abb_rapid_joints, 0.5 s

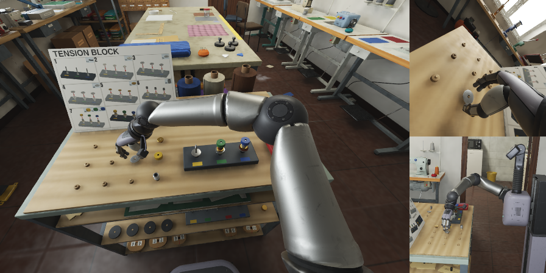R joints 115 7 66 85 -55 -36 -12, 472 188 41, 1 2 -100, 25 97 2, 40, tips 13 13 105, 20 66 106, 6 65 105, -9 33 55. Torso joints 619. Base. Head -7 47. Camera 130 -10 471, 68 -8 -73, -12 -99 0
MoveAbsJ [115.3,7.1,66.5,84.5,-54.7,-36.5,-11.9], vmax, fine, tool0;
g_MoveTo 40.1;
Set_thumb [12.6,13.0,104.6];
Set_index [20.0,66.1,105.8];
Set_middle [5.6,65.4,105.2];
Set_ring [-8.7,33.4,55.0];
Set_torso [618.7];
Set_base [0.0,0.0,0.0];
Set_head [-6.8,46.9];

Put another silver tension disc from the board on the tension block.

MoveAbsJ [114.2,6.6,65.2,84.6,-55.4,-34.7,-12.0], vmax, fine, tool0;
Set_thumb [13.0,13.5,104.6];
Set_middle [5.5,65.1,105.1];
Set_ring [-8.7,33.3,55.1];
Set_base [0.1,0.0,0.0];
